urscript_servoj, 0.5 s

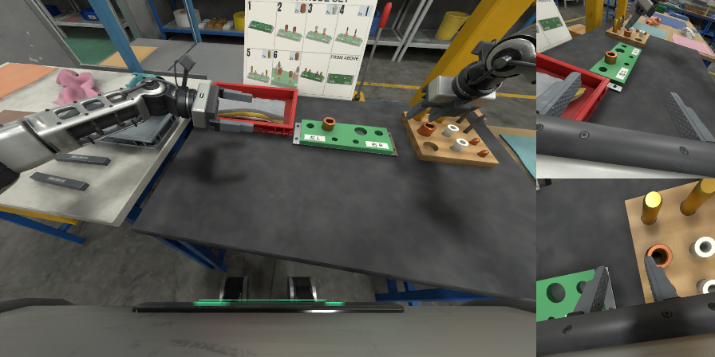R joints 97 70 -101 92 -103 64 36, 536 -423 903, 45 -7 -89, -17 -99 0, 47. L joints 67 46 -78 86 -27 46 -86, 504 51 938, 7 -98 -21, -100 -7 0, 110. Torso joints 343. Base. Head 0 55. Camera 112 0 1205, 57 0 -82, 0 -100 0
servoj([1.6974, 1.2246, -1.7555, 1.6111, -1.7961, 1.1087, 0.6203]) # right
rq_move(145) # right
servoj([1.1767, 0.7986, -1.3655, 1.5068, -0.4650, 0.8012, -1.5053]) # left
rq_move(0) # left
set_torso([0.343])
set_base([0.000, 0.000, 0.0000])
set_head([0.0009, 0.9583])

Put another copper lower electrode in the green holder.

servoj([1.6577, 1.2739, -1.7438, 1.5137, -1.7468, 1.0544, 0.4678]) # right
set_base([0.000, 0.000, 0.0003])
